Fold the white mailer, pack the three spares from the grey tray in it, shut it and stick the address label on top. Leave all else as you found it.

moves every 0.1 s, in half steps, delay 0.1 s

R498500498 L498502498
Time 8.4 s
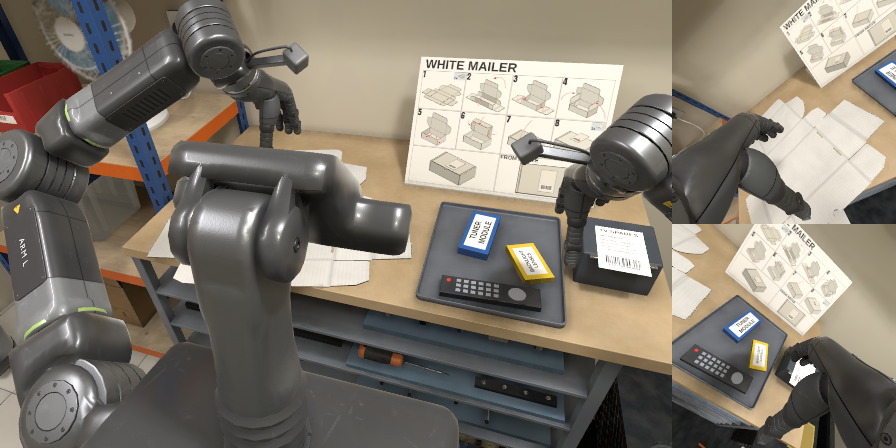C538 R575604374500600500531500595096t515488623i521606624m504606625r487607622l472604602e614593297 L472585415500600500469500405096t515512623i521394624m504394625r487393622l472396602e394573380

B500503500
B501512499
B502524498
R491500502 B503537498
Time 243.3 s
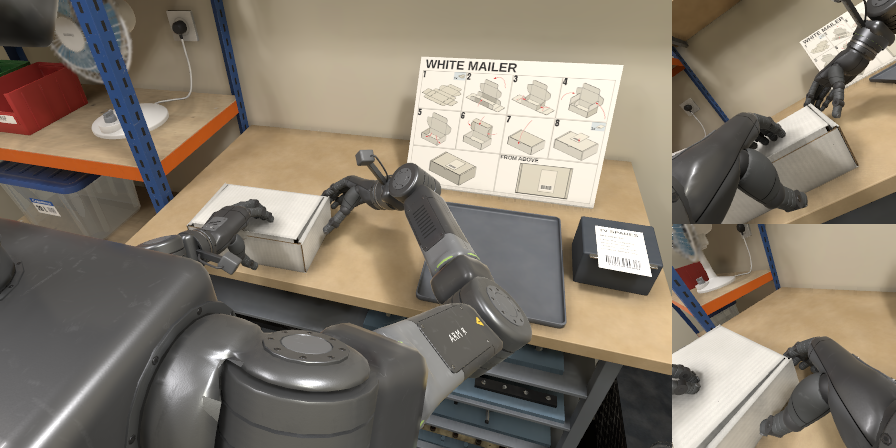C538 R486639439423564495493500600088t515495624i521599626m504598625r487599622l473596606e537613340 L454638416533583544473553420084t515501624i521404625m504400625r487400621l473405607e353625379

Lm500501500r500503501
Lm500502501
Lm500503501r500503500
Lm500504501
Lm500505501r500503500
Lm500506501
R504496499 L500500498r500503500
R535478501 L499470496m500507501
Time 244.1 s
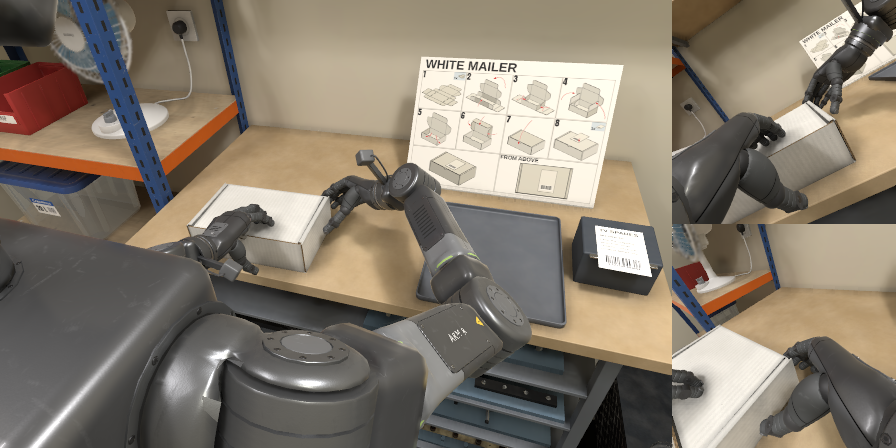C538 R486639439423564495493500600088t515495624i521599626m504598625r487599622l473596606e537613340 L454640416533583545474554420086t515503624i521404625m504400625r488403621l473405607e352625379

R565456502500502498500t500503500i500498500m500497500r500497500l499500500 L499434494
R575446485505504497500t500504501i500499500m500499500 L499406494m500503500r500500501e519474535
R558448467507504495500t501514501i500494501m500496500r500495500l499499501 L497410493t500497500i500503500m500502499r500502500l499501500e520468539
R535462458509504494500t500504500i500497500m500496500r500496500l500499500 L491428504495502505500t500495500m500500499e511464537
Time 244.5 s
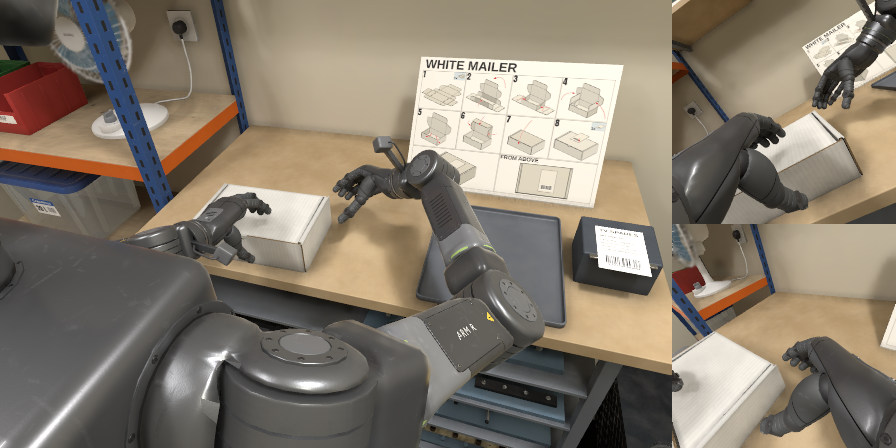C538 R496632439424565496494499600084t515498625i521597626m504597625r487597622l473594607e541610339 L453629416533583544474553419082t515503624i521404625m504407626r488405622l473405607e354622382

R518472463509504494500i500494499m500495500r500495500l500497501 L486452517490504508500t500487501i500507501m500502500r500505500l500503501e500460531
R507480467509506496500t500500499i500499499m500495500r500495500l500497501 L482474527487506512500t500497500i500504500m500503500r500503500
R505482466509506496500i500497500m500495500r500495500l500495502 L482490529487508512500t500493500i500505500r500505500l499502501
R503484468509506496500t500503500i500494500m500495500r500495500l500496501 L482496529487508512500t501482499i500510500m500506500r500504500
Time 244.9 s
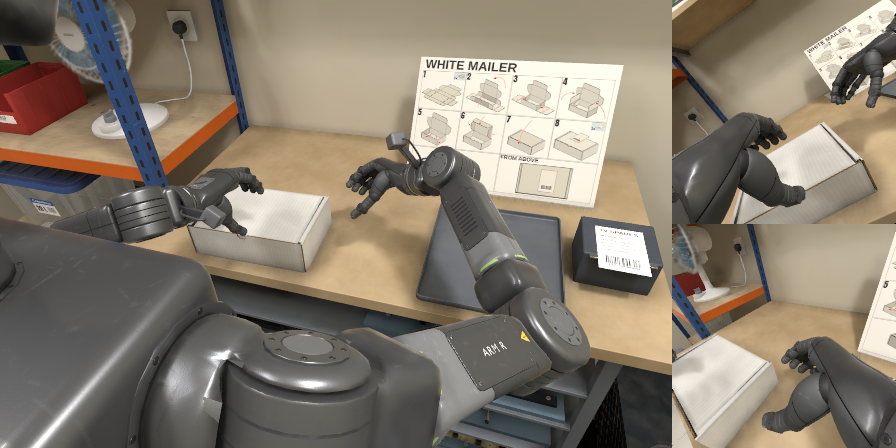C538 R501626432427568503497493600073t515503625i521591625m504591625r487591621l473592608e549609330 L451618418530587539469547417069t515493625i521410626m504409625r488410622l473411609e354615388

R501484467509504494500t500504500i500495500m500495500r500495500l500494500 L482496529487508512500t500498500i500503500m500504500r500504500l499502500
R499486467509504494500t500504500i500495500m500495500r500495500l500496500 L482496529487506512500t499501500i500503500m500505500r500504500
R499484467509506494500t500506500i500495500m500495500r500495500l500496500 L482498529487506512500t499496499i500503500m500502500r500506500l500505499
R501486465509506496500i500495500m500495500r500495500l500496500 L482500529487508512500t501482497i500509499m500504499r500505500
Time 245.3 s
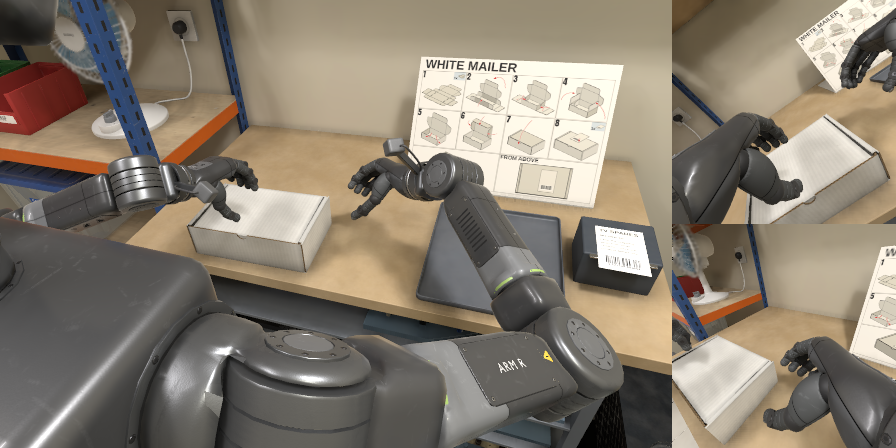C538 R502622426430570510501486599062t515508624i521586625m504585625r487584621l473585609e553609322 L447618424524593529461537415057t515488625i521416626m504415625r488415621l473414610e351609391

R504486464509506494500t500506500i500495500m500495500r500495500l500495500 L484498529488508510500t500499500i500504500m500504500
R506486462511506494500i500495500m500495500r500495500l500496500 L482500529487506512500t500503500i500503500m500505500r500505500l500504500
R506486460512508492500t500506500i500495500m500495500r500495500l500495500 L484498529487506512500t499503501i500503500m500505500r500505500l500506500
R516486452516510491500t500504500i500495500m500495500r500495500l500495500 L484498527487508512500i500504500m500505500r500505500l500506500
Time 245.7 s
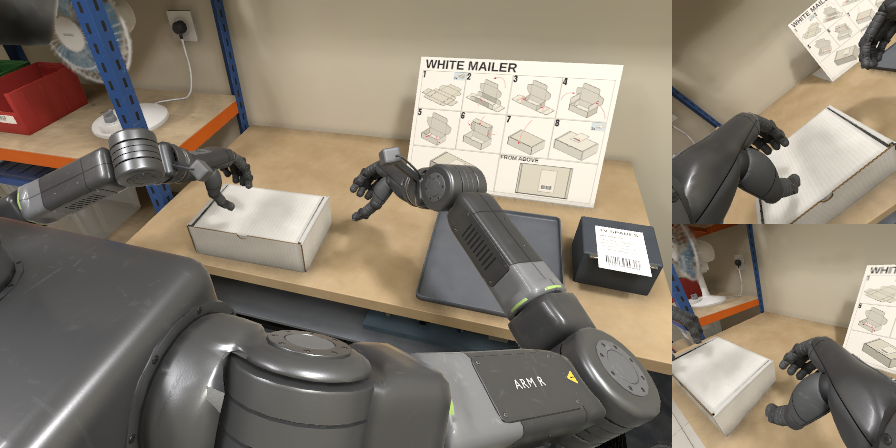C538 R503619420433572518505479598049t515514624i521579625m504579625r487578622l473579609e558608314 L444617430518596520455526415045t515481624i521422625m504420625r488420622l473419609e349604393

R529486443521514488500t500504500i500495500m500495500r500495500l500496500 L484498529487508512500t500497500i500505500m500505500r500505500l500506500
R550488429528518483500t500504500i500495500m500495500r500495500l500496500 L482498527487506512500t500496500i500505500m500504500r500505500
R566490420533520480500t500504500i500495500m500495500 L482498527487506512500i500505500m500504500r500505500l500506500
R572492421533518480500t500504500 L484498525490506510500t500497500i500505500m500504500r500505500
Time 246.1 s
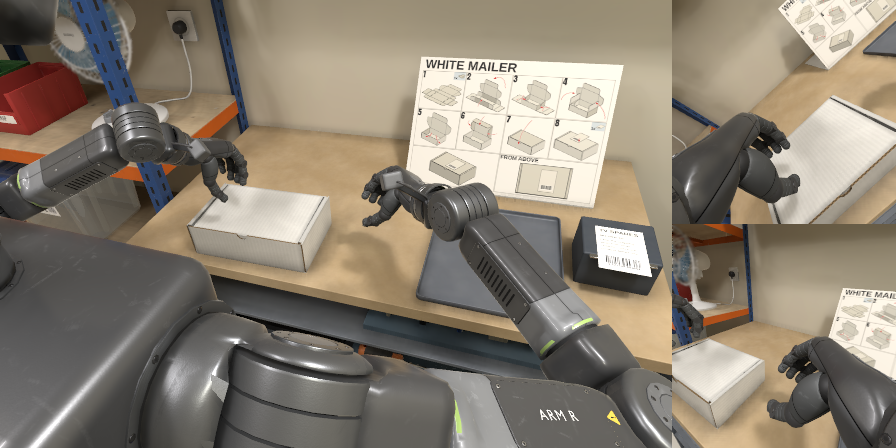C538 R509616409442574535512465593038t515519625i521573625m504572625r487571622l473574609e563605298 L440617435510599510449514415037t515479624i521429625m504426625r488427622l473426609e349600395

R568496429530518482500t500505499i500497499e513448388 L487500524492506509500t500496500m500504500r500504500
R560498439526516483500t500501500i500499500r500499500l500499500e504458405 L488500520492506509500t500496500i500505500m500504500r500505500l500504500
R550500447523514487500t500502500i500499500m500499500e493478419 L488502518492504507500t500496500m500504500r500504500
R544500456521512488500t500508498i500496499m500497499e480504428 L488502516492504507500t500496500m500504500
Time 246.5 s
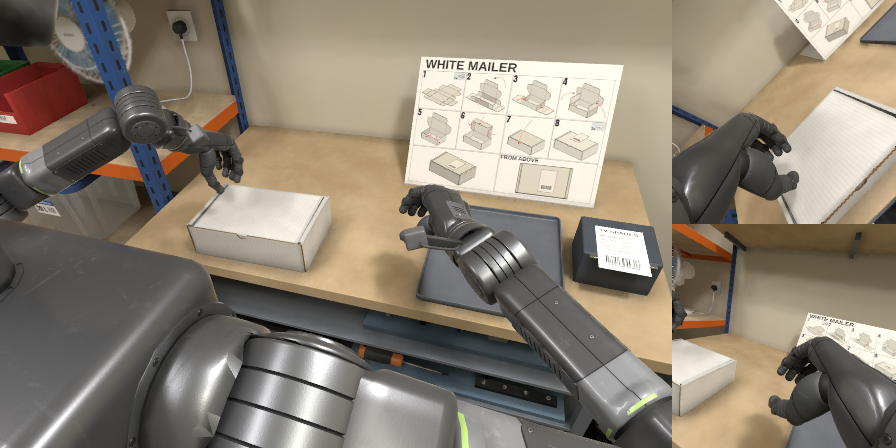C538 R523615396458570557517444581029t515524624i521568625m504569625r487570622l473572609e566596275 L438617440504600503444505417027t515474624i521434625m504431625r488433622l473431609e350597396

R542500458519512490500t500501500i500500501m500499500e471520433 L491502514495504505500m500504500
R550500455519514488500i500501500e462534429 L490500516492504507500t501491498i500505499m500502500r500504500l500504500
R563502446524516485500t500497501 L488502520492504509500t500499500i500501500r500501500l500501500
R576504439528518481500m500501500 L485500523490504508500t500497500i500504500m500504500r500505500l500504500
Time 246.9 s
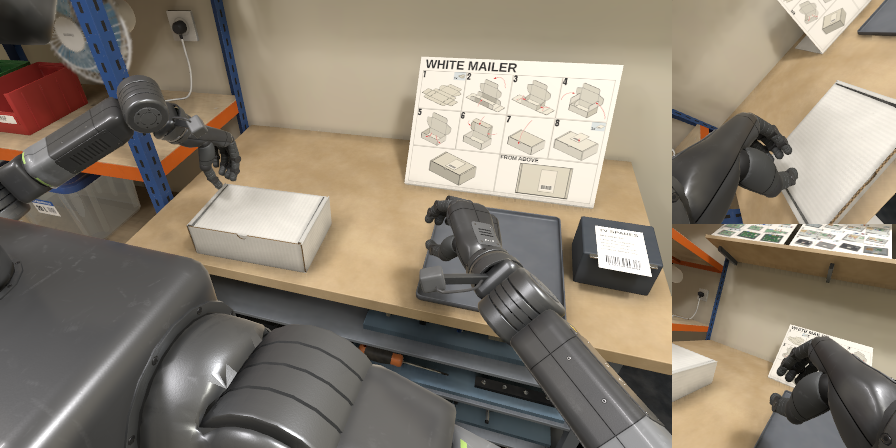C538 R533614387468565569518432571026t515526624i521568626m504567625r487569621l473571609e561599261 L436617443500600498442498419017t515469624i521438625m504435625r488437622l473435609e352595398

R591508439531520480500 L484500525490506510500t499499501i500503500r500505500l500504500
R602516444533522480500l500499500 L484500527488506510500t499497500i500504500m500504500l500504500
R613524459530522484500 L490502520492504509500t500496500m500504500
R616532473528518485500 L494502509497502503500t501493498i500503499m500502499l500501500
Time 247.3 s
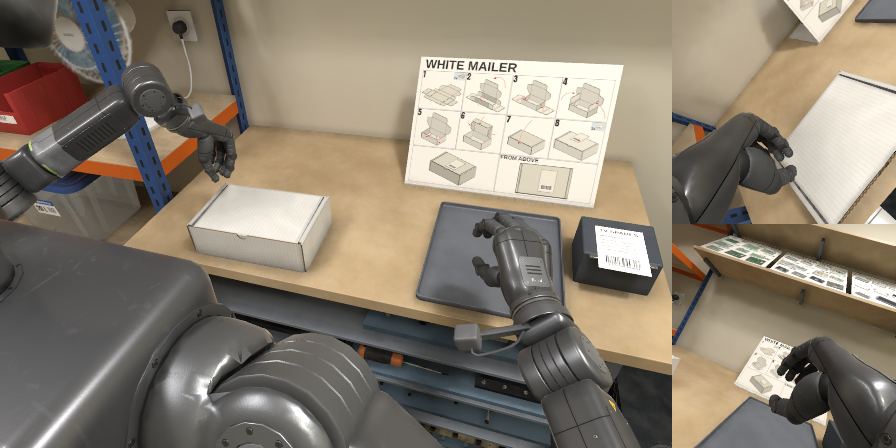C538 R550614376486552584516417554028t515525624i521568625m504568625r487569621l473571609e548609246 L433616447493599490439488421010t515466624i521442625m504439625r488442622l473439609e355593400

R617534486526516485500 Lt500499500i500501500m500501500
R615538488523516487500 Lt500497499i500502500m500501500
R617536490521516486500 Lt501490496i500506498m500503499
R615536490521514486500 Lt500501500i500499500m500499500
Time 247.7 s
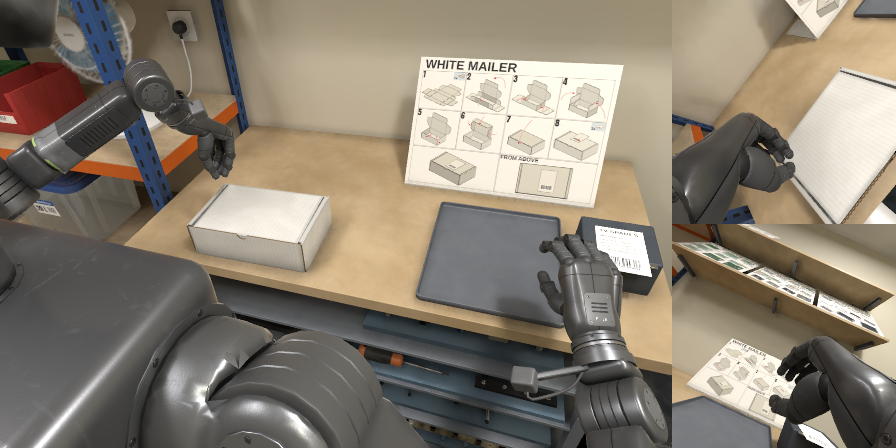C538 R574620372501536593512407536028t515525624i521568625m504568625r487569621l473570609e542619249 L432616448491599489439486422004t515462624i521444625m504442625r488443622l473440609e356592400

R617536490523516487500 Lt500497499i500502499m500501500
R612538491523516487500 Lt500503501i500499500m500499500
R595550504519514488500 Lt500496499i500503499m500501500
R570562517512510492500 Lt501491497i500505498m500502499
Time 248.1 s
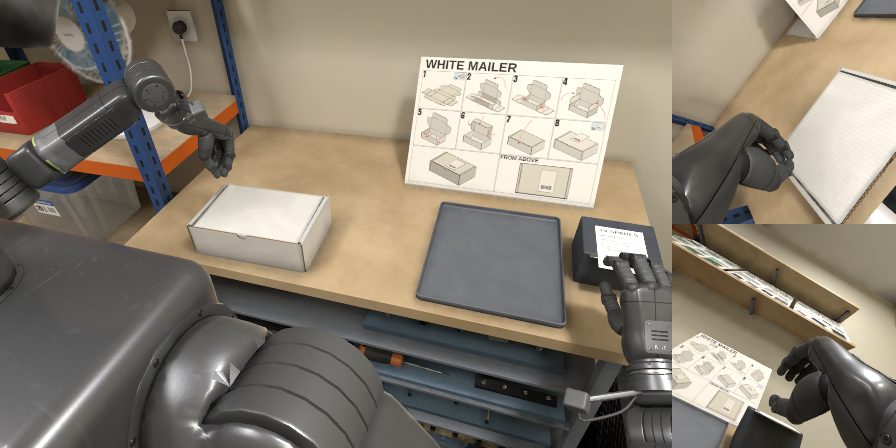C538 R597626370513520597506402520028t515525624i521568625m504568625r487569621l473570609e544626262 L432616448491599489439486422000t516459622i521446624m504443624r488443622l473440609e356592400

R539550518 L498502502t501490496
R514522509502502498500 Lt500506502i500497501m500500501
Lt500505502i500498501m500498501
Lt500503502
